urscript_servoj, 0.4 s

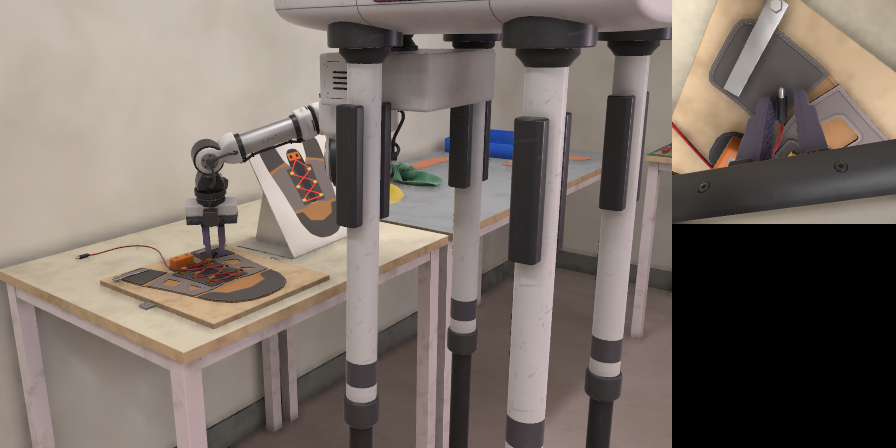R joints 60 99 -103 116 -96 76 102, 702 -52 33, 11 -10 -99, -71 -71 -1, 20. Torso joints 624. Base. Camera -482 922 516, 62 -74 -27, -77 -64 -2
servoj([1.0470, 1.7197, -1.8038, 2.0199, -1.6825, 1.3187, 1.7763])
rq_move(210)
set_torso([0.624])
set_base([0.000, 0.000, 0.0000])

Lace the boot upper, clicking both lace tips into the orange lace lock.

servoj([0.9790, 1.7927, -1.8821, 2.1671, -1.9603, 1.3697, 2.0522])
set_base([0.000, 0.000, -0.0001])
